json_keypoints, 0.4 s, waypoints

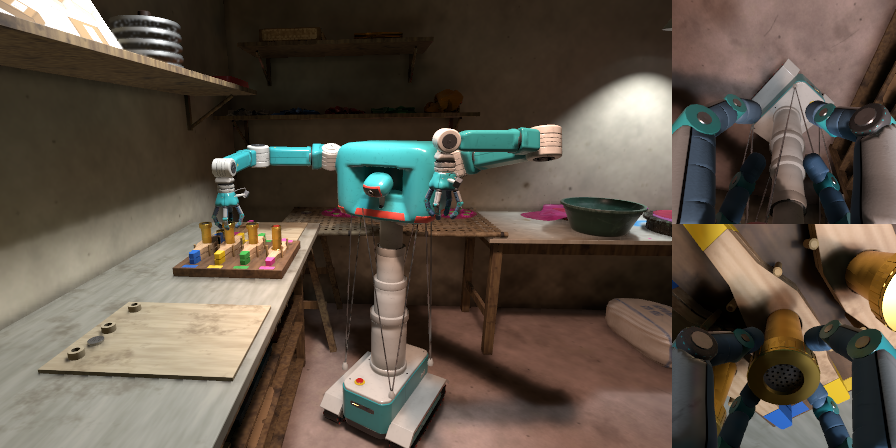R 523 -411 141, 1 1 -100, 78 62 1, 43, tips 0 -28 122, 28 0 122, 0 29 122, -29 0 122. L 342 332 239, -1 0 -100, 100 -4 -1, 45, tips 0 29 124, 30 0 123, 0 -29 123, -30 0 123. Base. Camera 1441 699 499, -80 -55 -25, -56 83 -1
{"right": {"points": [522.7, -412.1, 261.3, 498.8, -430.9, 141.0, 548.2, -391.9, 141.5], "thumb": [0.0, -27.7, 122.2], "index": [27.7, 0.0, 122.1], "middle": [0.0, 28.6, 121.9], "ring": [-28.7, 0.0, 122.1]}, "left": {"points": [343.8, 331.9, 358.6, 374.7, 330.6, 238.2, 309.7, 333.0, 239.0], "thumb": [0.0, 29.4, 123.5], "index": [30.1, 0.0, 123.3], "middle": [0.0, -29.1, 122.8], "ring": [-30.0, 0.0, 123.1]}, "base": [0.0, 0.0, 0.000]}

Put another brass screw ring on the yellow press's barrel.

{"right": {"points": [522.2, -412.2, 260.0, 493.5, -434.3, 139.6, 552.7, -387.8, 140.5], "thumb": [0.0, -34.6, 123.2], "index": [34.4, 0.0, 123.0], "middle": [0.0, 34.2, 122.9], "ring": [-34.2, 0.0, 123.1]}, "left": {"points": [343.7, 331.8, 358.8, 374.6, 330.5, 238.4, 309.7, 332.9, 239.3], "index": [30.2, 0.0, 123.3], "middle": [0.0, -28.6, 122.7], "ring": [-30.1, 0.0, 123.1]}}
